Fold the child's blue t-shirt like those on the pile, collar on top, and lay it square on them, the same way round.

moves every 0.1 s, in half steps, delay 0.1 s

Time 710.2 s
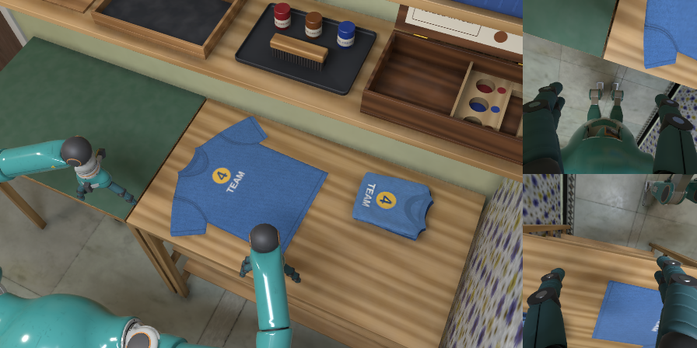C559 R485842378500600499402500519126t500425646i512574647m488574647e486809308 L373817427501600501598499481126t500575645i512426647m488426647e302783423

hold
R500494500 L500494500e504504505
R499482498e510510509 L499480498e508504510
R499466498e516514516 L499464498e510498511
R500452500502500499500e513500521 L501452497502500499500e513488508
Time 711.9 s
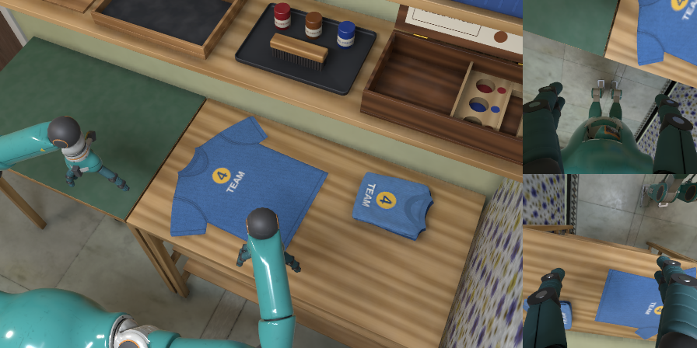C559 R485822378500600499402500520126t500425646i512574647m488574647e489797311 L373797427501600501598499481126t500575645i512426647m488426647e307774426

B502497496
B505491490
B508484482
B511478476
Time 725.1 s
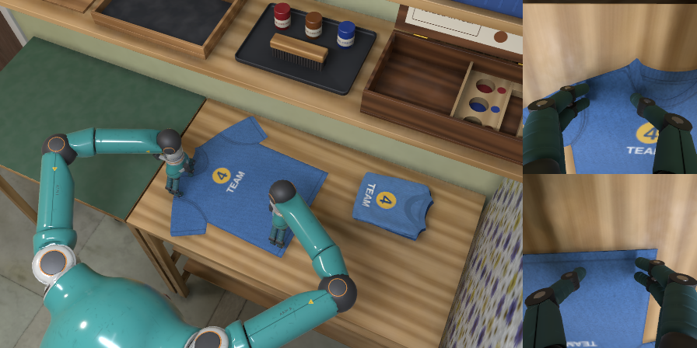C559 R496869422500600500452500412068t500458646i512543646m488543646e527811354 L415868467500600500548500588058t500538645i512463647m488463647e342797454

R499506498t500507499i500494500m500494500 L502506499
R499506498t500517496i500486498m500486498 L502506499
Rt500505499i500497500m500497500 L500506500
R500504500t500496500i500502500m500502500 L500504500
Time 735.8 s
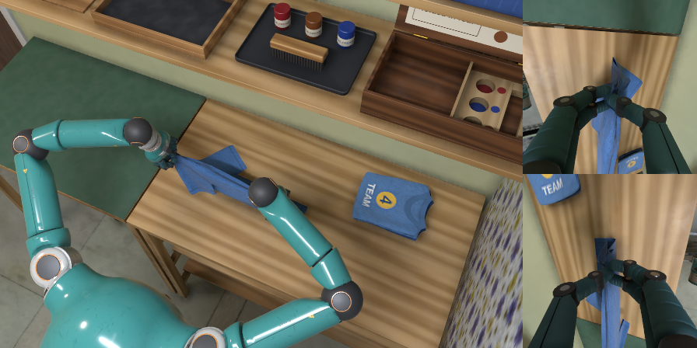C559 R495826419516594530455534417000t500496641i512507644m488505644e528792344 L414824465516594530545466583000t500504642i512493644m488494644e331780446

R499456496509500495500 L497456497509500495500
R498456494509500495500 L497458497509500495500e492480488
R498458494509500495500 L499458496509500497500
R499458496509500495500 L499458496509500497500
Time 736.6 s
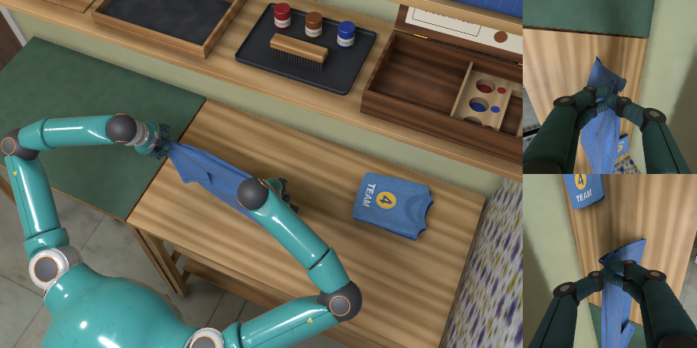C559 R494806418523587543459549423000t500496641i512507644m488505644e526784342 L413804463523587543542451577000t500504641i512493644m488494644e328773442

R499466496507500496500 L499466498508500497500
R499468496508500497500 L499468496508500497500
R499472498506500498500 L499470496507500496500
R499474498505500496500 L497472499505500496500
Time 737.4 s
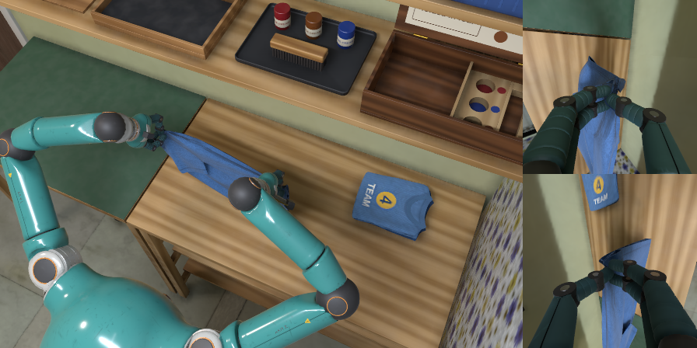C559 R494794417527582551461557428000t500497641i512507644m488505644e525781341 L413792462527582550539443572000t500503641i512493644m488494644e328770440

hold
hold
hold
hold
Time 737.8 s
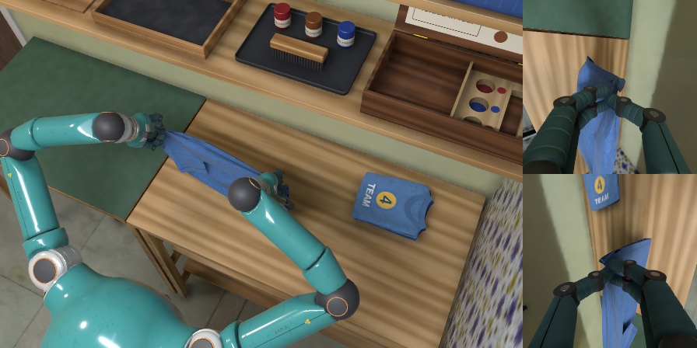C559 R494794417527582551461557428000t500497641i512507644m488505644e525781342 L413791463527582551539442572000t500503641i512493644m488494644e328770440

hold
hold
hold
hold
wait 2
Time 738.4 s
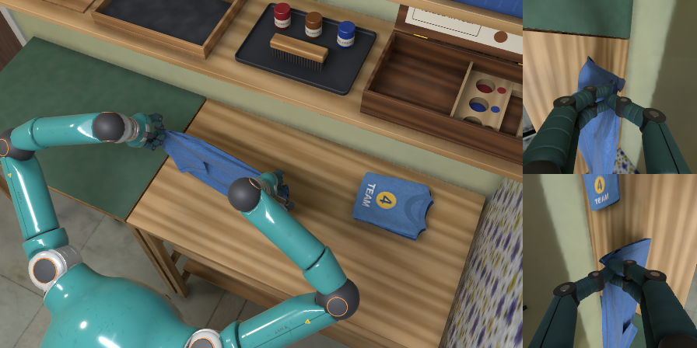C559 R494794417527582551461557428000t500497641i512507644m488505644e525781342 L413791463527582551539442572000t500503641i512493644m488494644e328770440

hold
R504494505 L501494504
R505490509 L505490509
R506488513 L508488512
R507488515 L509490514
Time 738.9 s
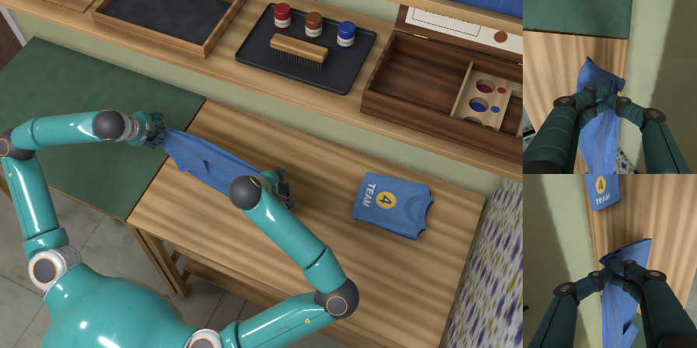C559 R494793418527582551461557428000t500497641i512507644m488505644e524780342 L413790463527582551539442572000t500503641i512493644m488494644e328770440

R509492514 L508492516
R510496516 L508496516e506494498
R510502518 L510502518
R510508518e499500503 L510508518
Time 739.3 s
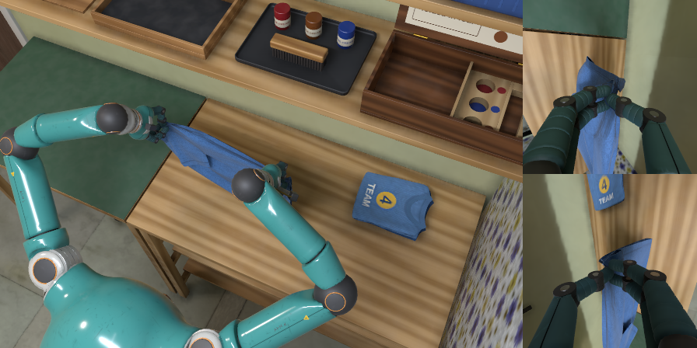C559 R496791421527582551461557428000t500497641i512507644m488505644e524780344 L415789467527582551539442572000t500503641i512493644m488494644e330769440

R511514520 L509516520
R511516520 L509518520
R509520520 L511518520
R511518520 L511518520
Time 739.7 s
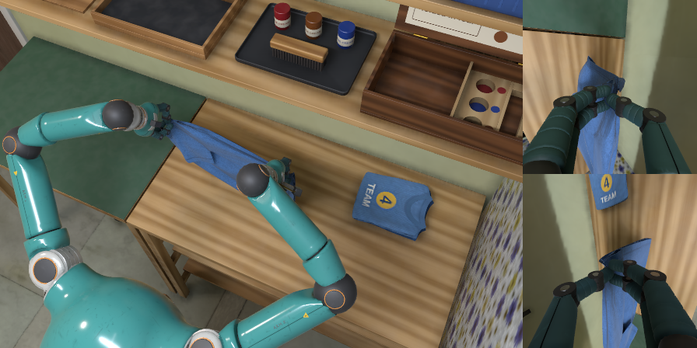C559 R498793425527582551461557428000t500497641i512507644m488505644e524781345 L417791471527582551539442572000t500503641i512493644m488494644e332770441

R511518520 L511518520
R510518518 L510518518
R510518518 L508518518
R510518518 L508516518
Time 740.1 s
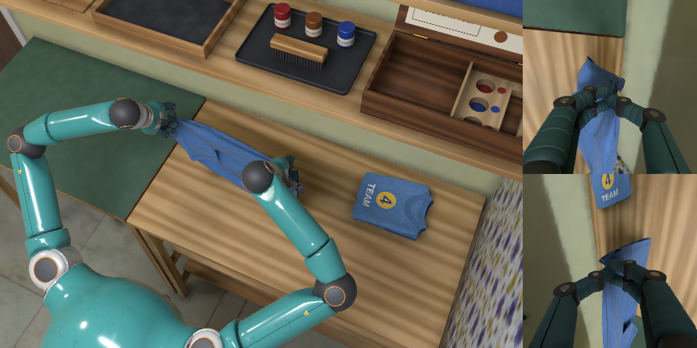C559 R501798430527582551461557428000t500497641i512507644m488505644e524784347 L420796476527582551539442572000t500503641i512493644m488494644e334773443

R510516518 L510518518
R510516516 L510518516
R508516516 L507516515
R507516515 L507514515
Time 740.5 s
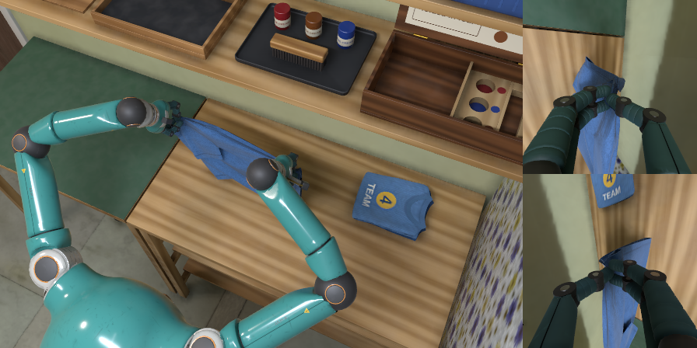C559 R503801434527582551461557428000t500497641i512507644m488505644e524785348 L422799479527582551539442572000t500503641i512493644m488494644e335774444

R506514513 L506514513
R508512510 L506514511
R506512511 L506512511
R505510509 L505510509
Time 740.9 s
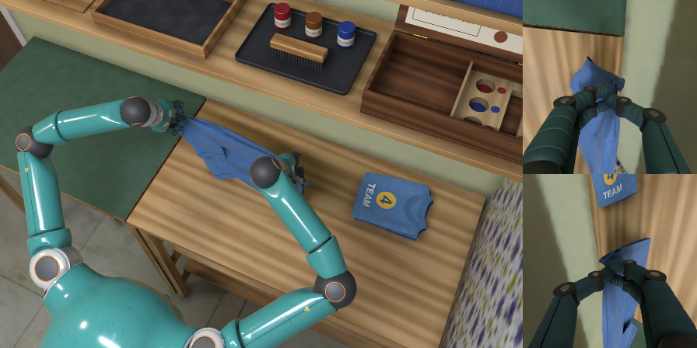C559 R504805437527582551461557428000t500497641i512507644m488505644e524787350 L424803483527582551539442572000t500503641i512493644m488494644e336776446

hold
L501502502
R500500500
hold
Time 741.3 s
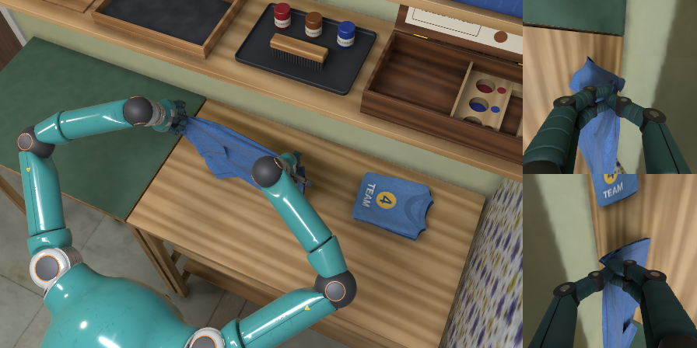C559 R505806438527582551461557428000t500497641i512507644m488505644e525788350 L424804483527582551539442572000t500503641i512493644m488494644e337776446

hold
hold
hold
hold
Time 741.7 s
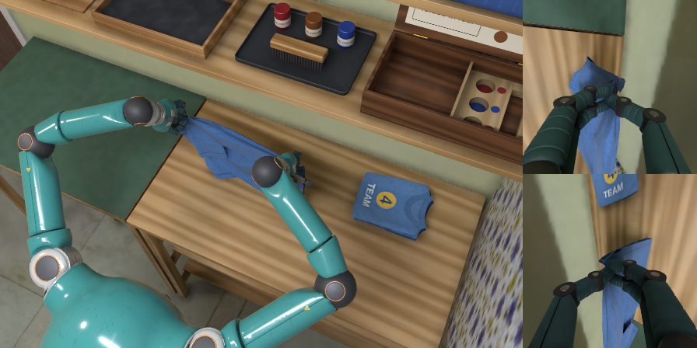C559 R505806438527582551461558428000t500497641i512507644m488505644e525788350 L424804484527582551539442572000t500503641i512493644m488494644e337776446

hold
hold
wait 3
R504506505 L502508506
R506514513 L506514513
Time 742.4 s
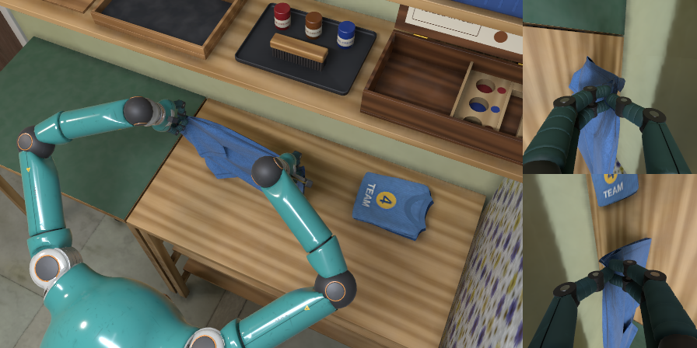C559 R505807438527582551461558428000t500497641i512507644m488505644e525788350 L424804484527582551539442572000t500503641i512493644m488494644e337776446

R508520518 L510520518
R511522520 L511522520
R513524521 L511524520
R512526523 L511526521e510506505
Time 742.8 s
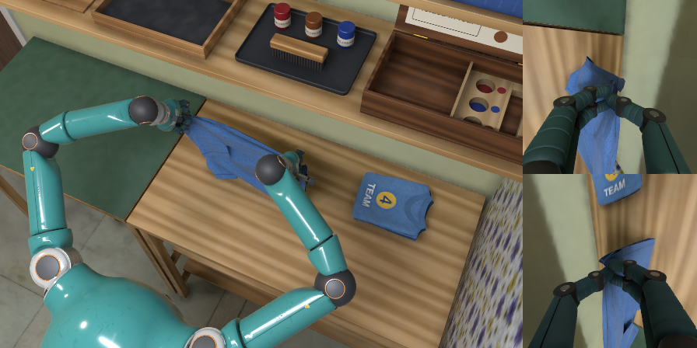C559 R507811442527582550461557428000t500497641i512507644m488505644e525790351 L426809488527582551539442572000t500503641i512493644m488494644e338778447

R513528525 L513528525e512504504
R515530525 L513530527
R515530527 L515532527
R516530528 L515530527
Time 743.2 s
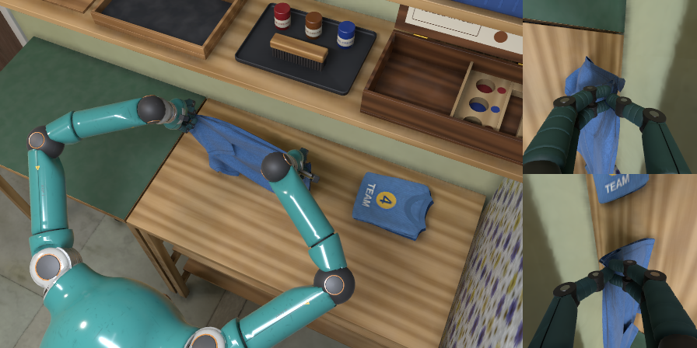C559 R510817447527582550461557428000t500497641i512507644m488505644e524793354 L429815493527582551539442572000t500503641i512493644m488494644e341780448

R516530528 L514530529
R514530529 L514532529
R513530527 L515532525
R515530525 L515530525
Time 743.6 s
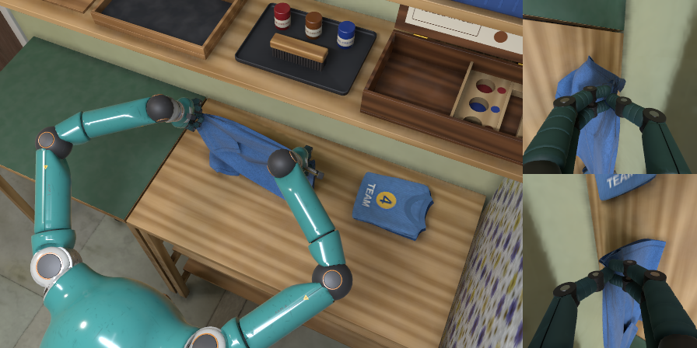C559 R513824454527582550461557428000t500497641i512507644m488505644e524796357 L433822499527582551539442572000t500503641i512493644m488494644e345783450

R512530523 L512530523
R511530521 L511530520
R510528518 L508526516
R507526515 L507526515
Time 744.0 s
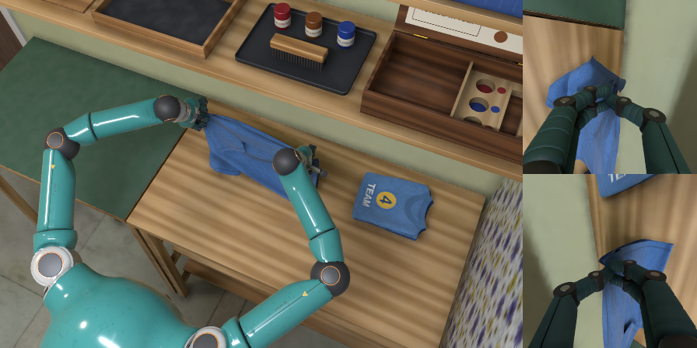C559 R517831459527582550461557428000t500497641i512507644m488505644e523800360 L436829505527582551539442572000t500503641i512493644m488494644e349788452

R506524513 L506524513
R508520510 L506520511
R504510505 L504512505
L501502502
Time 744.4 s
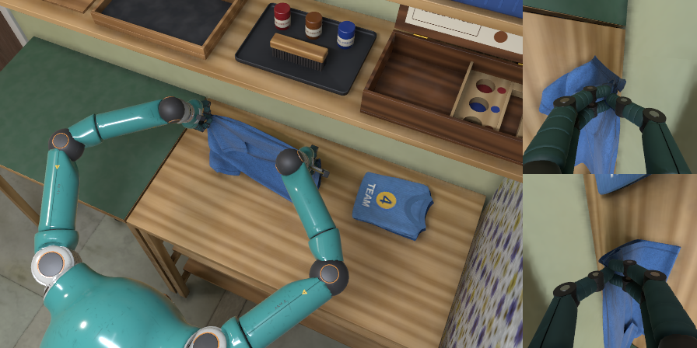C559 R518836461527582551461558428000t500497641i512507644m488505644e522802362 L437834507527582551539442572000t500503641i512493644m488494644e351790453

hold
hold
L500500500
hold
